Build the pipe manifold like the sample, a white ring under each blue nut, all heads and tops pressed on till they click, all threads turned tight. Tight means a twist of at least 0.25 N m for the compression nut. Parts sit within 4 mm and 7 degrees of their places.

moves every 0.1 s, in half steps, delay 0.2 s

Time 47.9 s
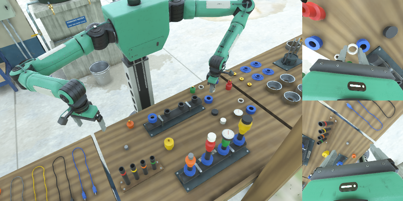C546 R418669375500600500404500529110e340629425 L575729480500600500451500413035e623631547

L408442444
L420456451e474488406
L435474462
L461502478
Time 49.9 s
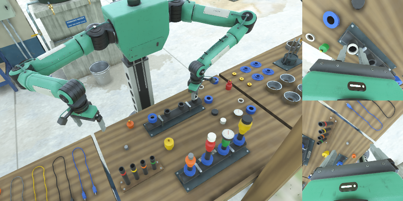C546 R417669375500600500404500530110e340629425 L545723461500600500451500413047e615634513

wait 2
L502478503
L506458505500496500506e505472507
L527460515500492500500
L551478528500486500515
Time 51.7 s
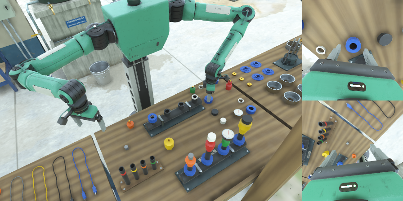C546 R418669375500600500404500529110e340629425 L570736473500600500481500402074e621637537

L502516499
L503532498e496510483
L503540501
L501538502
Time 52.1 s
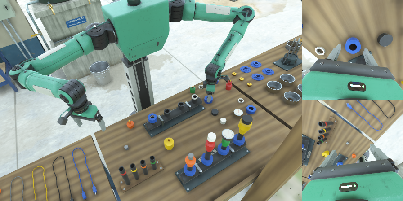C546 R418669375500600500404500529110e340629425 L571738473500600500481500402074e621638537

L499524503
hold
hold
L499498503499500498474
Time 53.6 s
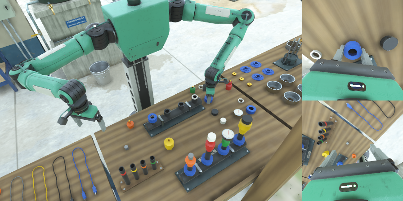C546 R418669375500600500404500529110e340628425 L571742473500600500482500402052e620641535

L461400483500460500500e503462483
L448400477500456500500e497470468
L437406473501454502500e492476452
L435414472501456502500e486478441
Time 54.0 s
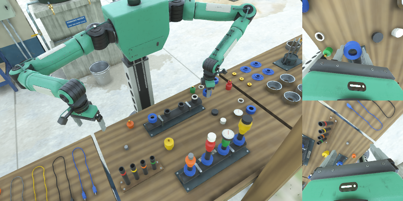C546 R418669376500600500404500530110e340629425 L565724470500600500505500400052e621634535

L440432473500466500500e485480440
L451454478500478500500
L470490489500488500500
L489518498500494500500
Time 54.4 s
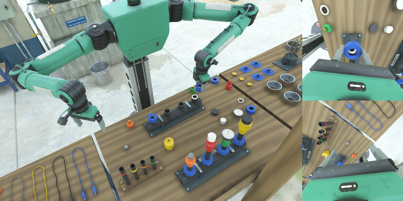C546 R417669375500600500404500529110e340629425 L552707463500600500533500406052e619629524

L498520504
hold
L501500502
hold
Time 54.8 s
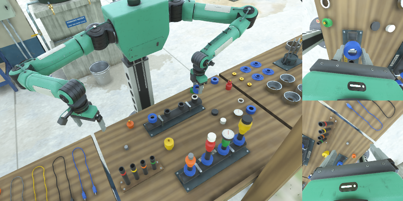C546 R417669375500600500404500529110e340629425 L549709462501600500537500407052e618630519

hold
hold
L493514500
L486530497
L485540496
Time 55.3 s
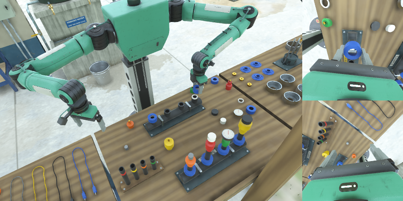C546 R417669375500600500404500530110e340629425 L549709462500600500537500407052e618630519

L486540497
L493534500
L497528502e494514492
L499524503e497510495
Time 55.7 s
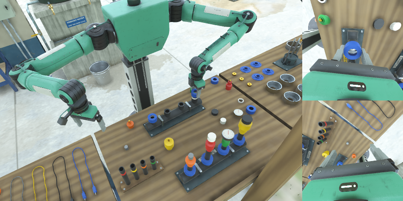C546 R417669375500600500404500530110e340629425 L546717461501600500537500407052e616635516

L499522503e498510497
L501512502e499506498
hold
hold
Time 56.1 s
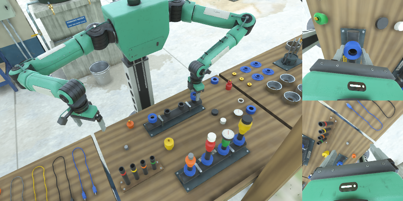C546 R417669375500600500404500529110e340628425 L545723461501600500537500407052e615638514

L499502503498528501500
L499502503498560501500
L499502503498588501500e495480486
L499502503498606501500
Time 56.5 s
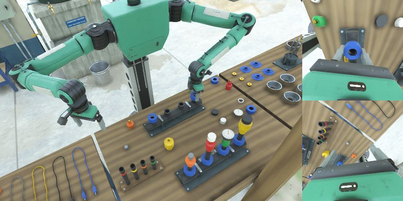C546 R417669375500600500404500529110e340628425 L545723461500600500524500403052e615638514

L499504503498614501500
L502504503498616501500e495476486
L502504503498618501500
L502504503498618501500e494474485
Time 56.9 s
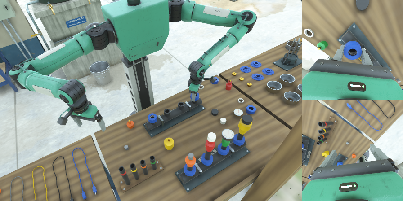C546 R417669375500600500404500529110e340628425 L545723461500600500451500413052e614633512

L502504503498616501500
L502504503498616501500e495474486
L502504503498616501500
L502504503498618501500
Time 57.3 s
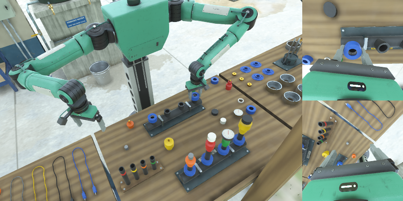C546 R417669375500600500404500530110e340628425 L546723461500600501402500479052e613627509

L502504503498616501500e493476486
L501504502498616501500
L501504502498616501500e497498495
L501504502498618501500
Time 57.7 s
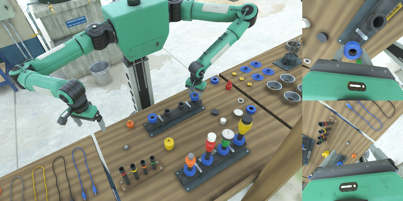C546 R417669375500600500404500530110e340629425 L546723461501600500420500560052e612622506

L501504502499618503500
L501504502498618501500e501508502
L501504502498616501500
L501504502498616501500
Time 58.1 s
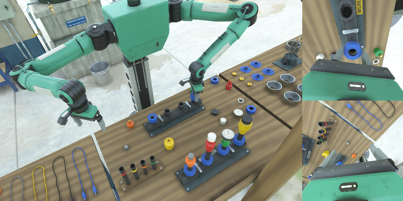C546 R417669375500600500404500529110e340629425 L546723461500600500492500600052e611620504

L501504502498616501500e502512503
L501504502498616501500
L501504502498616501500
L501504502498618501500e499504498
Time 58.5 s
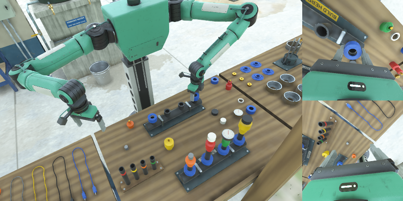C546 R417669375500600500404500530110e340628425 L546723461500600501569499572052e611621505

L501504502498618501500
L499504503497616502500
L499504503497618502500
L499504503498614501500
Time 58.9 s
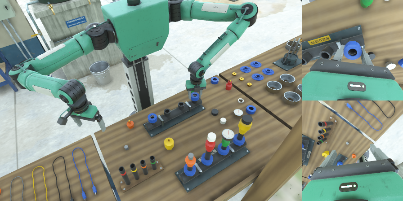C546 R417669375500600500404500530110e340628425 L546724461501600501600499496052e611620504

L499504503499598503500
L499504503499576503500
L499502503499544503500
hold
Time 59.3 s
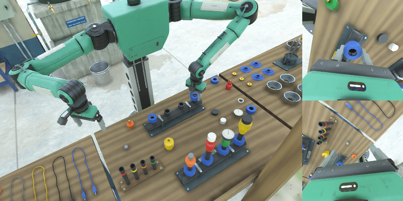C546 R417669375500600500404500529110e340628425 L545724460501600500570499429052e609616502

L499502503501504502500
hold
hold
L501498502500500500500
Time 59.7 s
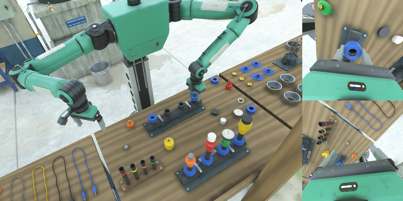C546 R417669375500600500404500529110e340628425 L545724460501600500560499420052e609615501

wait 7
L499498503500500500511
hold
hold
hold
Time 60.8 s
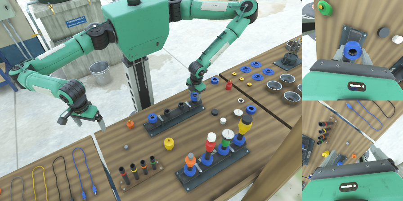C546 R417669375500600500404500529110e340628425 L545724460501600500560499420052e609615501

L502500503
L502500503500482500500
L501500502501454502500
L499498503501424502500
L499498503500400500500
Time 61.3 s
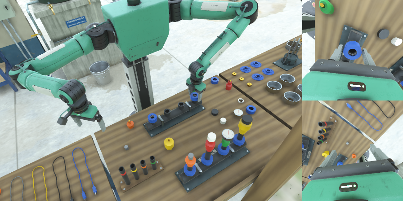C546 R417669375500600500404500530110e340628425 L546724460501600500568500426063e609615502

L499498503500388500500e508522512
L499500503500384500500
L501498502502384499500
L502500503502382499500
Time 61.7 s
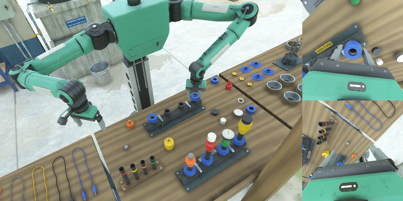C546 R418669375500600500404500529110e340628425 L545723460500600500600500490063e611620504

L502500503500382500500e507524514
L499500503500384500500
L499498503500382500500
L501498502500382500500e504526512
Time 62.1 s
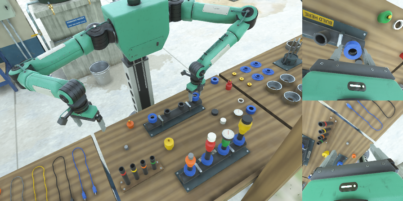C546 R417669375500600500404500529110e340628425 L546724460500600500572500569063e613625508

L499500503500384500500
L501498502502384499500
L499500503501382502500e504524512
L501500502500382500500
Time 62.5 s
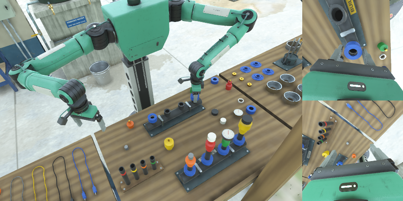C546 R417669375500600500404500529110e340628425 L545724460500600500495500600063e614631511

L501498502500382500500
L501498504501384502500
L499498503501384502500e501524512
L501500502502384499500
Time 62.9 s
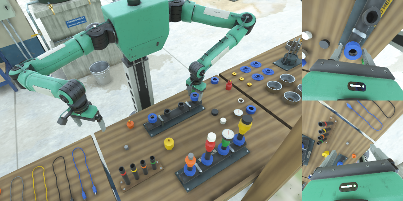C546 R417669375500600500404500530110e340628425 L545723460500600500420500561063e615637513

L501500502502382499500
L499500503500382500500e498528511
L499498503500382500500
L499498503500384500500e497526509
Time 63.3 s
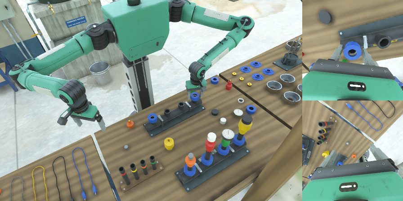C546 R417669375500600500404500529110e340628425 L546724460500600501402500479063e615643516

L501498502500384500500
L501498502500382500500e498524511
L502500503500382500500
L501500502500384500500e496528512
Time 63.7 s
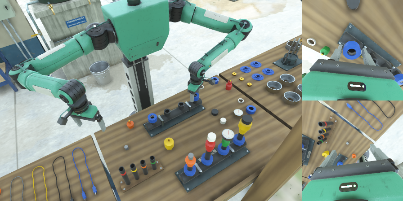C546 R417669375500600500404500529110e340628425 L545723460500600500442500418063e614648519

L499500503500396500500
L499498503500412500485e498518508
L501498504498442501500
L501498502498476501500
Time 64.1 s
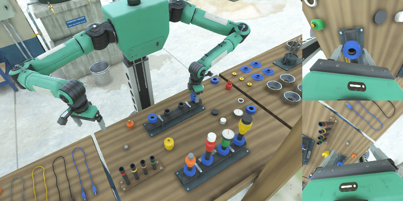C546 R417669375500600500404500530110e340628425 L545724460500600500529500404063e613654521

hold
hold
L502498499500518500495
L502500499499546498500
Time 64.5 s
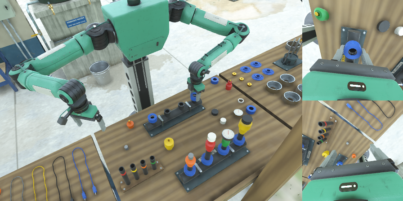C546 R417669375500600500404500529110e340628425 L545724461500600500546500411052e613655523

L502500499497576499500e502478489
L502500499498600501500
L502500499497614499500
L502500499497620499500e504472485
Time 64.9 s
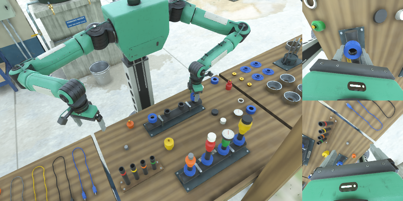C546 R417669375500600500404500529110e340628425 L545724461500600501509501400052e614653522

L502500499497620499500
L502500499497618499500
L501500497497618502500e500472486
L501500497497620502500
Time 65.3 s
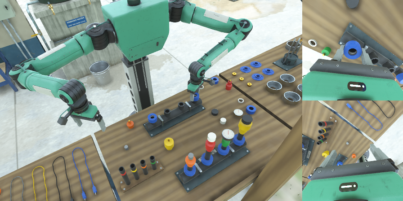C546 R417669375500600500404500529110e340629425 L545724461500600501431501428052e614648519

L501500497497620502500
L501500497497618502500e501472487
L501500497497618502500
L499500498497620502500
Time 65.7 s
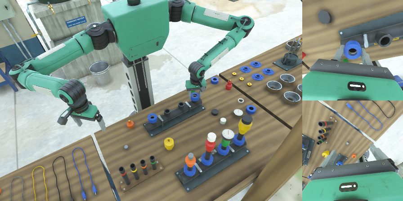C546 R417669375500600500404500529110e340628425 L546724461501600501400501504052e615642516

L499500498499620503500e497474485
L499500498499618503500
L499500498499618503500e495470482
L497500499499620503500
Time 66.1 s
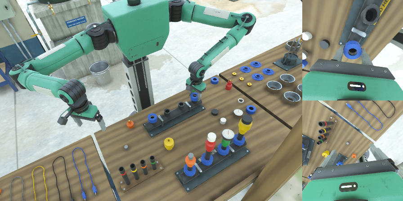C546 R418669375500600500404500529110e340628425 L546724461501600500437500578052e614637513

L497500499498620501500
L498500501498618501500e493474483
L498500501498618501500
L498500501498620501500
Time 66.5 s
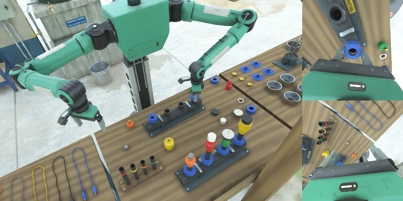C546 R418669375500600500404500529110e340628425 L546724461501600500517500598052e614631510

L498500501498618501500
L498500501498618501500e492472481
L499500503498618501500
L499500503498616501500
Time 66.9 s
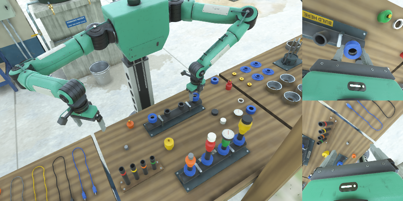C546 R417669375500600500404500530110e340628425 L546724460501600500586499551052e613626507

L499500503499616503500
L499500503499616503500e488472482
L499500503499604503500
L499500503499586503500
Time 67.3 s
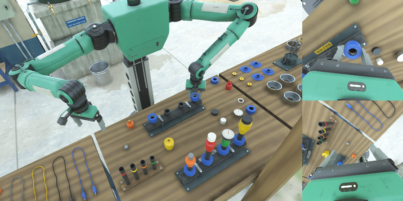C546 R417669375500600500404500530110e340628425 L545724460501600500595499468052e611620504

L502500503499556503500
L502500503499524503500
hold
hold
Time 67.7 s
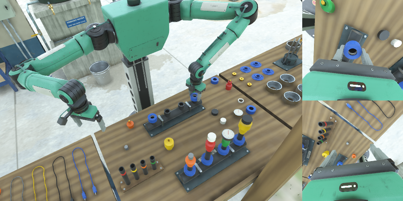C546 R417669375500600500404500530110e340629425 L545724460501600500566499425052e609616501

L502500503501500502511
hold
hold
hold
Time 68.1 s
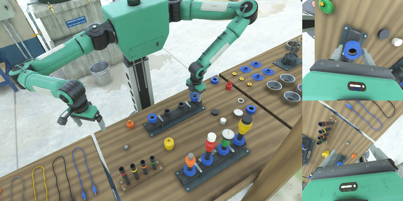C546 R417669375500600500404500530110e340629425 L545724460500600500565500424063e609615501

L499498503500492500500
L499498503500468500500
L499500503500440500500
L499500503500412500500e503516505
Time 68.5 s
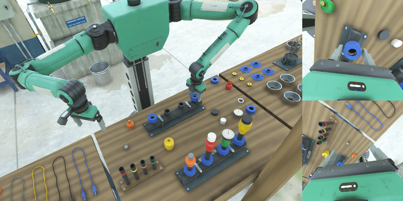C546 R417669375500600500404500529110e340629425 L546724460500600500569500427063e609616502

L501498502500394500500
L501498502502386499500
L499500503502384499500
L499500503500384500500
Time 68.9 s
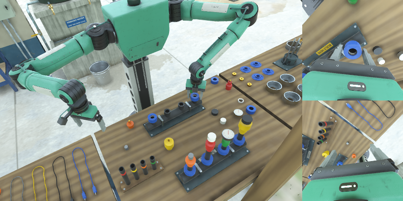C546 R417669375500600500404500529110e340628425 L545724460500600500599500485063e611619504

L501498502500384500500e509526516
L501498502500384500500
L499498503502384499500
L499500503500384500500e504528512
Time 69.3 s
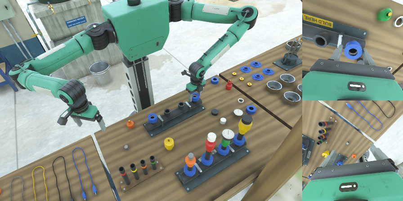C546 R417669375500600500404500530110e340628425 L545724460500600500576500565063e613625507

L501500502500384500500
L501500502500384500500e504526512
L501500504500384500500
L499498503500384500500e502524511
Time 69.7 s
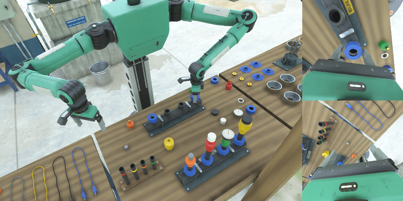C546 R417669375500600500404500529110e340628425 L545724460500600500502500600063e614631510

L501498502501384502500
L501498502501384502500
L501498502502384499500e501522509
L499500503502384499500
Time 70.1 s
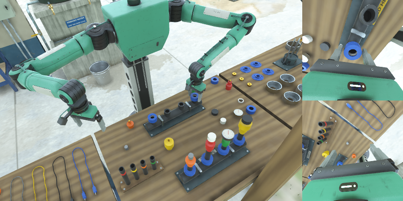C546 R417669375500600500404500529110e340628425 L545724460500600500426500567063e614637513

L499500503500384500500
L501500504500384500500e500526514
L499498503500384500500
L501498502500384500500
